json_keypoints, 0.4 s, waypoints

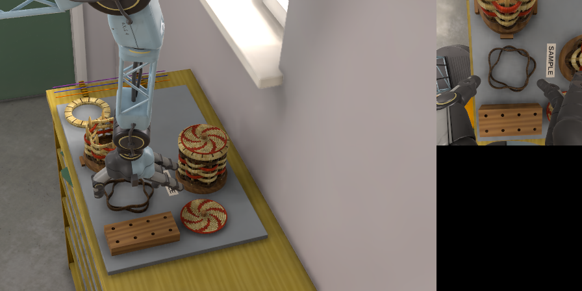R 560 -42 81, 7 30 -95, 98 -18 2, 120, tips 0 -73 176, 30 125 157, 0 70 178, -30 124 157. Base. Camera 119 -1235 1315, 38 66 -65, 89 -45 7
{"arm": {"points": [551.6, -78.0, 194.8, 491.0, -29.4, 79.7, 628.7, -54.1, 81.8], "thumb": [0.0, -72.7, 175.9], "index": [30.3, 124.7, 157.0], "middle": [0.0, 70.5, 178.2], "ring": [-30.3, 124.3, 157.0]}, "base": [0.0, 0.0, 0.000]}

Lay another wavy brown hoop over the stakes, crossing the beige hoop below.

{"arm": {"points": [552.8, -77.8, 154.8, 491.7, -29.2, 39.6, 630.4, -54.0, 41.7], "thumb": [0.0, -73.0, 175.9], "index": [30.3, 124.5, 157.5], "middle": [0.0, 70.3, 178.0], "ring": [-30.3, 124.5, 156.8]}}
